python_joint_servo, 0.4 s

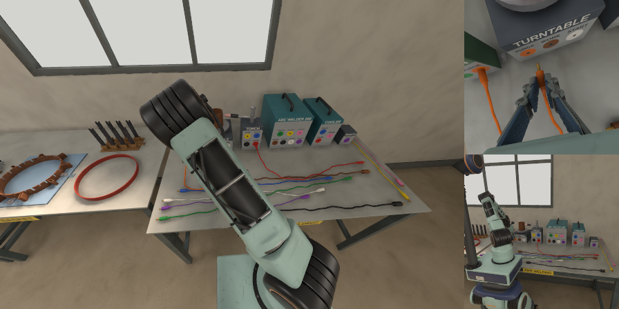R joints -48 48 -33 95 26 23 12, 629 210 868, 42 -5 -91, -9 -100 1, 14. Torso joints 344. Base. Head -4 46. Camera 0 129 1481, 69 -5 -72, -7 -100 0
arm.servo_j([-0.840, 0.839, -0.576, 1.655, 0.450, 0.397, 0.207])
arm.gripper.move(0.014)
torso.move(0.344)
base.move(0.000, 0.000, 0.000)
head.move(-0.071, 0.802)

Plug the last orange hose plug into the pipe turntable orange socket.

arm.servo_j([-0.749, 0.898, -0.479, 1.572, 0.454, 0.369, 0.118])
arm.gripper.move(0.000)
head.move(-0.068, 0.801)
